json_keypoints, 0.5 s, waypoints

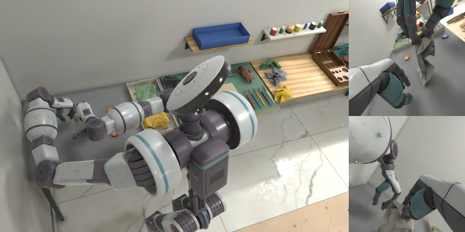R 643 219 215, 52 -9 -85, 83 -16 53, 0, tips 20 46 154, 28 64 155, 6 63 153. L 751 280 108, -1 6 -100, -11 99 6, 22, tips 21 -37 153, 30 -79 155, 6 -79 154. Base. Camera -381 511 1531, 45 -42 -78, -58 -81 10
{"right": {"points": [580.7, 230.4, 317.4, 634.6, 221.1, 210.2, 651.3, 217.8, 220.7], "thumb": [19.9, 46.1, 153.7], "index": [28.1, 63.8, 154.9], "middle": [6.2, 62.6, 153.5]}, "left": {"points": [752.2, 273.1, 227.5, 748.4, 301.2, 109.0, 753.2, 259.4, 106.4], "thumb": [21.4, -36.7, 153.3], "index": [30.1, -79.4, 154.8], "middle": [5.9, -79.2, 154.4]}, "base": [0.0, 0.0, 0.000]}

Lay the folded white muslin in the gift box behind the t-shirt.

{"right": {"points": [596.7, 194.6, 356.1, 660.5, 183.8, 254.5, 676.1, 181.0, 266.6], "thumb": [25.2, 79.5, 139.7], "index": [28.8, 41.4, 144.8], "middle": [6.8, 54.9, 149.3]}, "left": {"points": [751.9, 273.0, 227.0, 748.1, 301.1, 108.6, 752.9, 259.1, 106.0], "thumb": [21.5, -36.5, 153.7], "index": [29.7, -79.6, 154.8], "middle": [6.0, -79.5, 154.6]}, "base": [-0.1, 0.1, 0.000]}
